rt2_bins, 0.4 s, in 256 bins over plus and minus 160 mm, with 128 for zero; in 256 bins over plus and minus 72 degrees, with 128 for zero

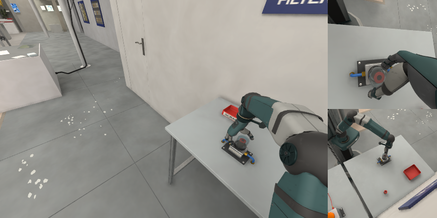R 587 72 93, 21 -56 -80, -29 75 -60, 78, tips 15 0 125, 21 93 125, 4 93 126. Base. Camera 16 216 626, 69 39 -61, 49 -87 0

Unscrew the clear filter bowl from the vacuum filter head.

0 131 128 128 129 128 41 48 128 128 128 128 128 128 128 128 128 128 128 128
